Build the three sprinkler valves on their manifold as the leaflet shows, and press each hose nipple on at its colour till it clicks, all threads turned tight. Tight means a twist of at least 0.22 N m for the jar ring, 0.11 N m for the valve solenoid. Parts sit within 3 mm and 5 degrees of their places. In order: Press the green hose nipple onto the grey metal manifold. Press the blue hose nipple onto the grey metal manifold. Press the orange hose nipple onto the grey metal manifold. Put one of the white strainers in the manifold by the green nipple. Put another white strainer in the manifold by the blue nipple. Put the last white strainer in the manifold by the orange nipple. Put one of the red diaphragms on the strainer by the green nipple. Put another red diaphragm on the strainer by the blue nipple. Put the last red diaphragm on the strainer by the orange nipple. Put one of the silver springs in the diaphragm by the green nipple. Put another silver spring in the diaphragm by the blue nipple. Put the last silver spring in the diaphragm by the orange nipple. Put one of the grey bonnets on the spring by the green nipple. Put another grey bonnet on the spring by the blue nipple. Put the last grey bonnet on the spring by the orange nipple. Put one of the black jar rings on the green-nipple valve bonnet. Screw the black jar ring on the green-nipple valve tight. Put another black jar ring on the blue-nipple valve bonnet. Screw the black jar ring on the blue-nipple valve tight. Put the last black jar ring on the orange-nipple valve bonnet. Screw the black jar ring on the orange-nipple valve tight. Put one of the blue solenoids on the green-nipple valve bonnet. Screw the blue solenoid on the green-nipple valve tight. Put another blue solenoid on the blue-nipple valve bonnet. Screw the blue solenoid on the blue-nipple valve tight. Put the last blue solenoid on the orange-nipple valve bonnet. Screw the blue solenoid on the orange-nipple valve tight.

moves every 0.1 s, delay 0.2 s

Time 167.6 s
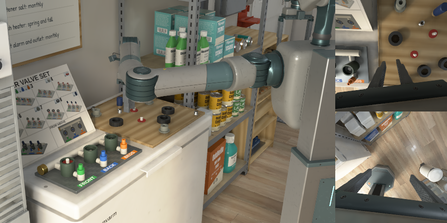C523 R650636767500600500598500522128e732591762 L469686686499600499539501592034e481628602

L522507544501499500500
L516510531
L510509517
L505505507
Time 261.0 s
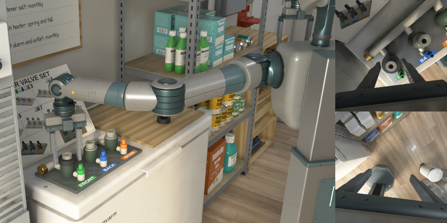C523 R650636767500600500598500522128e732591762 L421696588500600500586500551070e504626566

L502498500500436500500
L502499500500436500500
L501499500500435500500e500501501
L501499499500435500500
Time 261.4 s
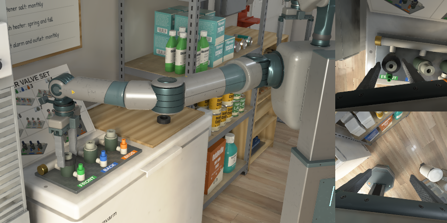C523 R650636767500600500598500522128e732591762 L421695588500600500511500599070e504624567

L501499499500435501500
L501499499500436501500
L501499499501436500500
L501498499501435500500
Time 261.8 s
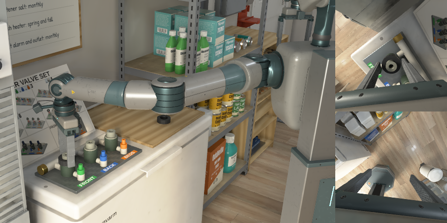C523 R650636767500600500598500522128e732591762 L421696588500600500442500582070e504624567

L501498499500435500500e499502501
L502499500500435500500
L502499500500436500500
L501499499500435500500
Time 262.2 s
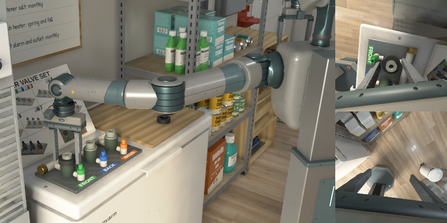C523 R650636767500600500598500522128e732591762 L421695588500600500400500503070e504624567

L501498499500435500500
L501499500500439501500
L501499500500458501500
hold
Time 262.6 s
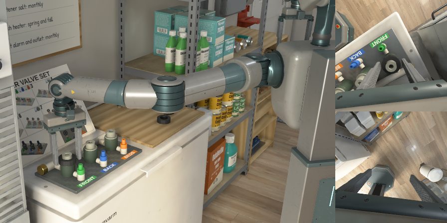C523 R650636767500600500598500522128e732591762 L421695588500600500429500430070e504623567

hold
hold
hold
L501499499500500500486
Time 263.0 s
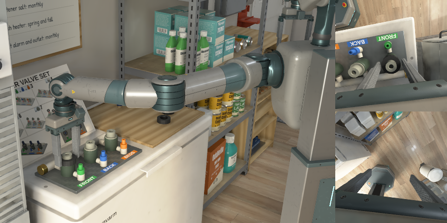C523 R650636767500600500598500522128e732591762 L421696588500600500442500418070e504623566

hold
hold
hold
L501499499500512500500
L501499499500534500497
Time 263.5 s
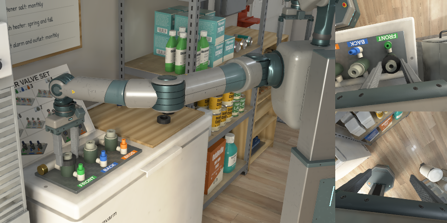C523 R650636767500600500598500522128e732591762 L421696588500600500442500418058e504623567

L501499499500553500500
L501499499500562500500
L501499499500564500500
L502499499500565500500
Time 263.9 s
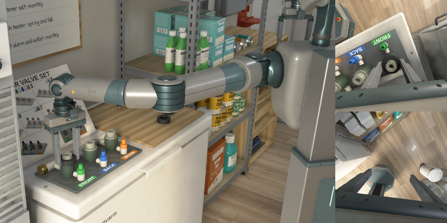C523 R650636767500600500598500522128e732591762 L421696588500600500413500452058e504623567

L502499499500565500500e498505501
L502499499500565500500
L502499499500565500500
L502499499500565500500
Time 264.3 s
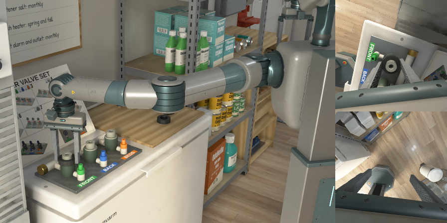C523 R650636767500600500598500522128e732591762 L421696588500600500405500531058e504624566

L502499499500565500500
L502499499500565500500
L502499499500565500500
L502499499500565500500
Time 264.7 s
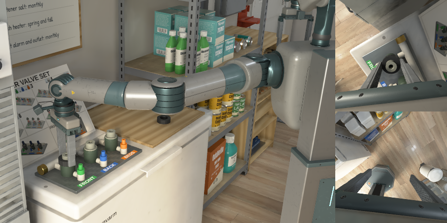C523 R650636767500600500598500522128e732591762 L421696588500600500458500591058e504625567

L502499499500565500500
L502499499500564500500
L502499499500564500500e501504500
L502499499500565500500
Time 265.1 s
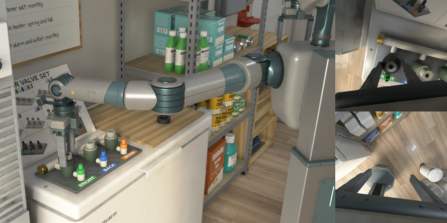C523 R650636767500600500598500522128e732591762 L421696588500600500539500592058e504625567

L502499499500565500500
L502499499500565500500
L502499499500565500500
L502499499500565500500
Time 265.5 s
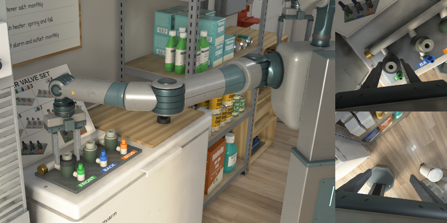C523 R650636767500600500598500522128e732591762 L421696588500600500594500535058e504626566

L502499498500565500500
L502499498500564500500
L502499498500564500500
L502499499500565500500
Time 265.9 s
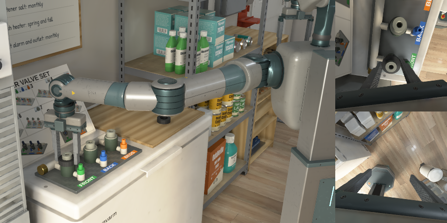C523 R650636767500600500598500522128e732591762 L421696588500600500593500464058e504626566

L501499499500565500500
L501499499500565500500e499504501
L501499499500552500500
L501499499500531500500
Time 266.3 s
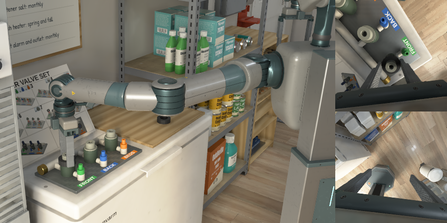C523 R650636767500600500598500522128e732591762 L421696588500600500527500404058e504626566

hold
hold
hold
L501499499500500500512
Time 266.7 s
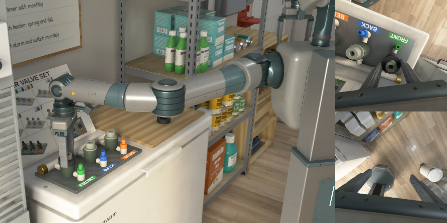C523 R650636767500600500598500522128e732591762 L421696588500600500490500400058e504626566

hold
hold
hold
L502498500500496500500
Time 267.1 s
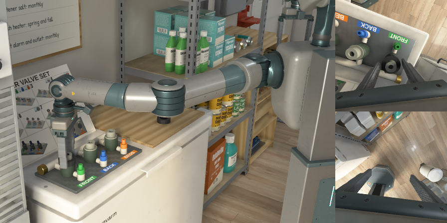C523 R650636767500600500598500522128e732591762 L421696588500600500490500400070e504627566

L502498499500477500500
L501498499500456500500
L501499499500442500500
L501499500500438500500
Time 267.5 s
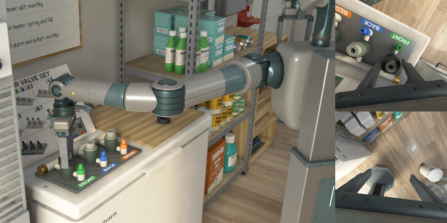C523 R650636767500600500598500522128e732591762 L421696588500600500507500400070e504626566

L501499500500436500500
L501499499500436500500e500503500
L501499499500436500500
L501499499500436500500
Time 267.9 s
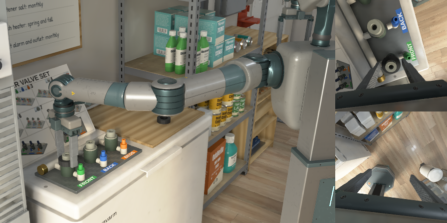C523 R650636767500600500598500522128e732591762 L421696588500600500582500442070e504626567

L501498499500436500500
L501498500500437500500
L502498500500437500500
L502499500500437500500
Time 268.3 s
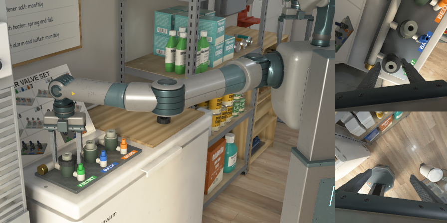C523 R650636767500600500598500522128e732591762 L421696588500600500600500510070e504626567

L502499499500436500500
L501499499500440500500e499502501
L501499499500459500500
L501499500500480500500
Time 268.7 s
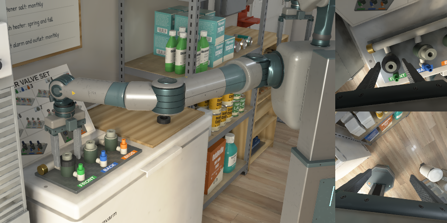C523 R650636767500600500598500522128e732591762 L421696588500600500555500584070e504625566

hold
hold
hold
L501499499500500500485
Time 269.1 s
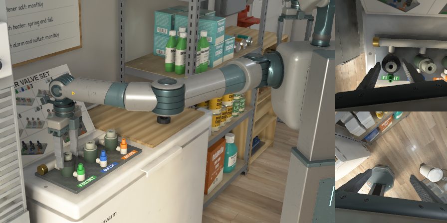C523 R650636767500600500598500522128e732591762 L421696588500600500539500592070e504626566

hold
hold
hold
L501499499500504500500
L501499499500521500500
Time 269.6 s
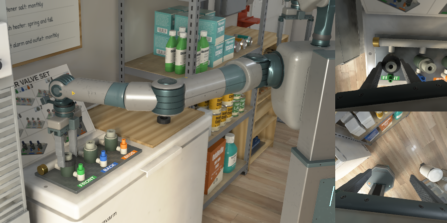C523 R650636767500600500598500522128e732591762 L421696588500600500539500592059e504626567

L501499499500541500500
L501499499500554500500
L501499499500558500500
L501499499500559500500
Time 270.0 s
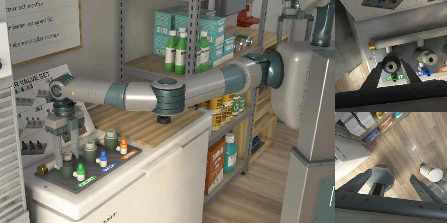C523 R650636767500600500598500522128e732591762 L421696588500600500573500568059e504626566

L501499499500560500500
L501499499500560500500
L502499499500560500500
L502499499500559500500
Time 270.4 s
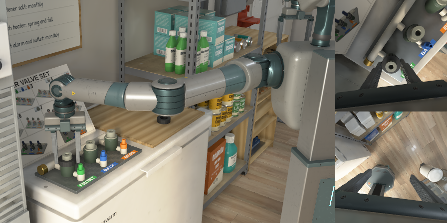C523 R650636767500600500598500522128e732591762 L421696588500600500600500500059e504626566

L502499499500559500500
L502499499500559500500e500504500
L502499499500558500500
L502499499500551500500
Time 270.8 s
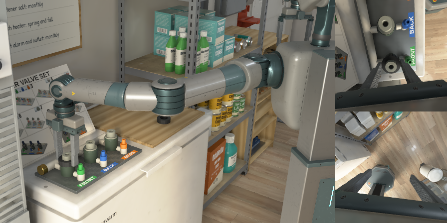C523 R650636767500600500598500522128e732591762 L421696588500600500573500431059e504626566

L502499499500543500500
L502499499500538500500
L502499499500535500500
L502499499500524500500
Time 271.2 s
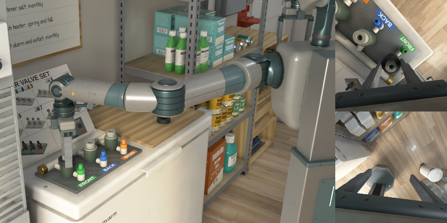C523 R650636767500600500598500522128e732591762 L421697588500600500523500403059e504626566

L502499499500513500500
hold
hold
hold
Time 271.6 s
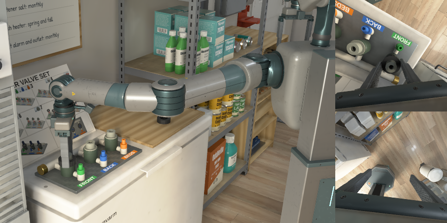C523 R650636767500600500598500522128e732591762 L421697588500600500503500400059e504626566

L501499499500502500511
hold
L501499499500501500500
hold
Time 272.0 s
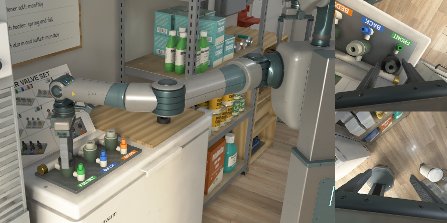C523 R650636767500600500598500522128e732591762 L421697588500600500502500400070e504626566

L501492500
L501480500
L503468503500499500500
L507461507500497500500
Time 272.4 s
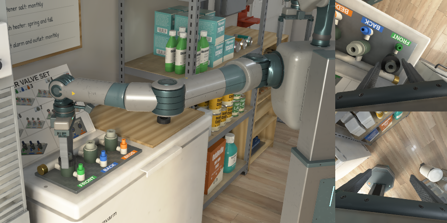C523 R650636767500600500598500522128e732591762 L421695588500600500502500400070e504626566

L514465518500492500510
L522478531500486500500
L529490542500481500500e506499494
L532497547500479500500e505503495
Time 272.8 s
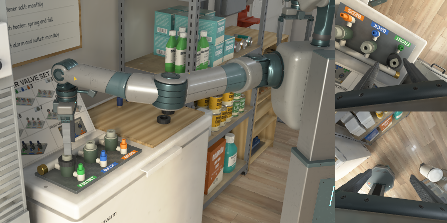C523 R650636767500600500598500522128e732591762 L426682594500600500511500401080e506620565

L534498548501478500500
L534499549501478500500
L534499549501478499500
L534499550501478499500
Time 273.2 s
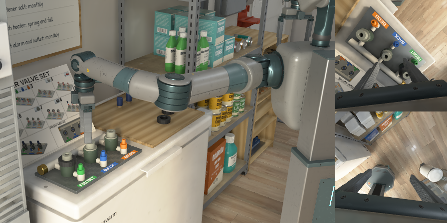C523 R650636767500600500598500522128e732591762 L438682611499600499538500407080e508620563

L534499550501478499500
L534500550501478499500e490501509
L534499549501478499500e487502512
L534499549501478500500e485501515
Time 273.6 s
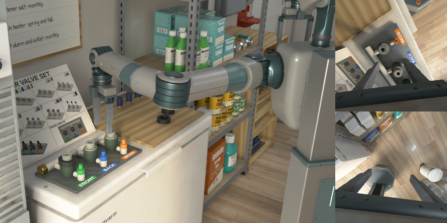C523 R650636767500600500598500522128e732591762 L450682629499600499562500421080e506619565

L534499549501478500500e483499518
L534499549501478500500e481499521
L534499549501478499500e478501525
L534499549501478499500e476502529
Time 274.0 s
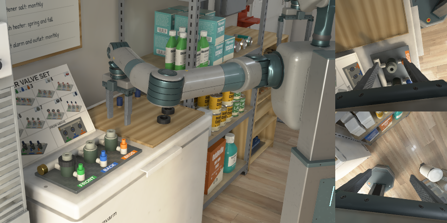C523 R650636767500600500598500522128e732591762 L463682647499600500581501442080e500619571

L533499549501478499500
L533499549500478500500
L534499549500478500500
L534499549501478499500
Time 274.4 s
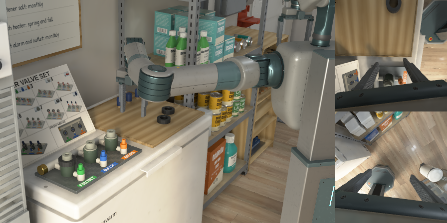C523 R650636767500600500598500522128e732591762 L475682665499600500594501466080e492619582

L534499548501478499500
L534499549501479499500
L534500549500479500500
L535503550500480500500
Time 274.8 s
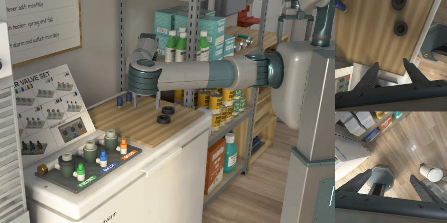C523 R650636767500600500598500522128e732591762 L488682683500600500600500493080e483621598

L532507546501479500500
L528512540501479500500
L521516529501483500500
L514519518
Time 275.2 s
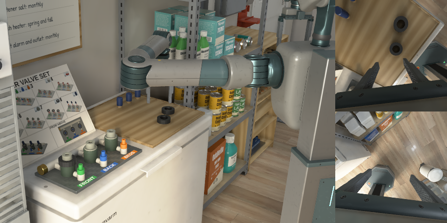C523 R650636767500600500598500522128e732591762 L500685700499600500598501520080e476624619

L508517508
hold
hold
hold
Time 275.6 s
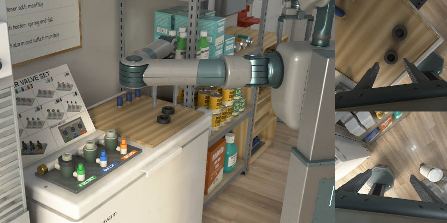C523 R650636767500600500598500522128e732591762 L503691705499600500596501527080e475626624

L500508500
L500517500
L499526500
L500528500
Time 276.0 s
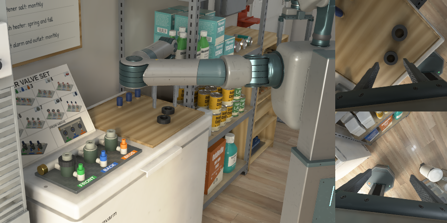C523 R650636767500600500598500522128e732591762 L503693705500600500596500527080e475626625

L500528500
L501525499
L501519499
L501513499
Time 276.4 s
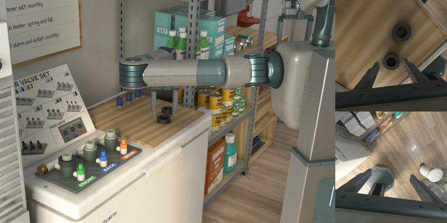C523 R650636767500600500598500522128e732591762 L503704705500600500596500527080e475628625

hold
hold
L501499500
L501499499500499500475
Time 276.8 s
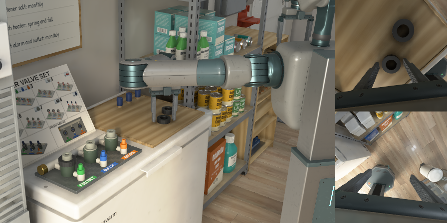C523 R650636767500600500598500522128e732591762 L503708705500600500596500527080e475628625

hold
hold
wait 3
L501486500
L501472499
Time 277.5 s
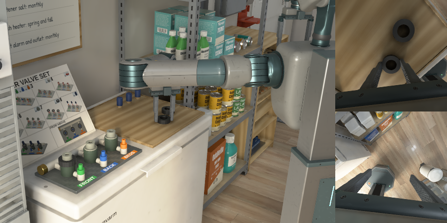C523 R650636767500600500598500522128e732591762 L503708705500600500596500528059e475628625

L498455495
L495447489
L490451481500495500500
L485463473500489500500
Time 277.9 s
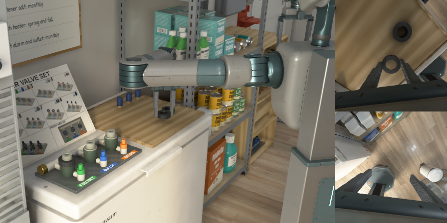C523 R650636767500600500598500522128e732591762 L502697704500600500596500528059e476626622

L479476466500483500500e510493464
L474485459499479500500e513495457
L471492454499477500500
L469496451500477500500
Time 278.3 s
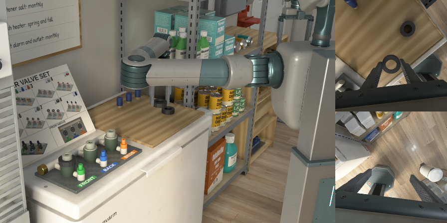C523 R650636767500600500598500522128e732591762 L495685695500600501591500542059e479623609

L468499449500477500500
L468499448500477500500
L467499448500477500500e525494460
L467499449500477501500e525495463
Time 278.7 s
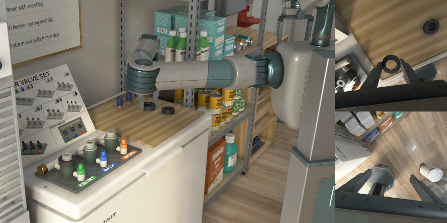C523 R650636767500600500598500522128e732591762 L483684677500600500575499567059e487619590

L467499449499477501500e524497466
L467499448499477501500
L467499448499478500500
L467498448500478500500
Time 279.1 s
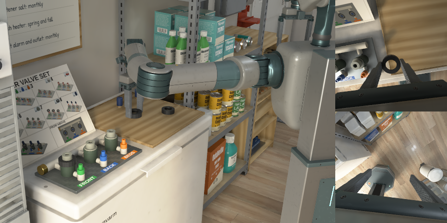C523 R650636767500600500598500522128e732591762 L470684659500600500552500586059e496617576

L468498449500477501500e518497481
L468498448500477501500e516498484
L468499448499477501500e513500487
L467499449499477501500
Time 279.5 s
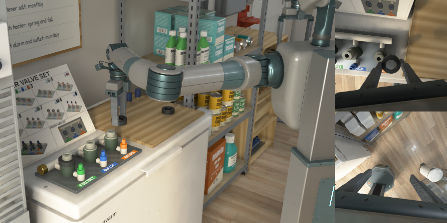C523 R650636767500600500598500522128e732591762 L457684640501600501525499597059e503616568

L468499450499478501500
L469499452500479501500
L475498459500482501500
L482498469499486501500
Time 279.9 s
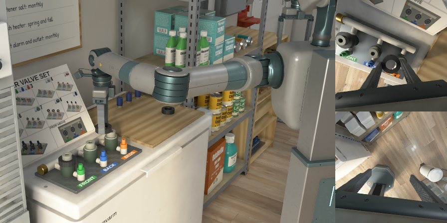C523 R650636767500600500598500522128e732591762 L444684622501600500497500600059e507615564

L490498483
L496499493
hold
hold
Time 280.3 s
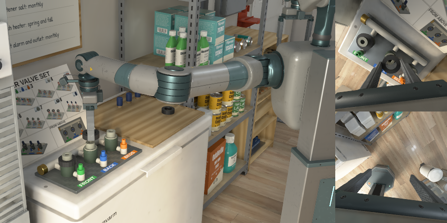C523 R650636767500600500598500522128e732591762 L437683613500600500481500598059e507615564

hold
L502507499
L502515499
L502519499e498511500
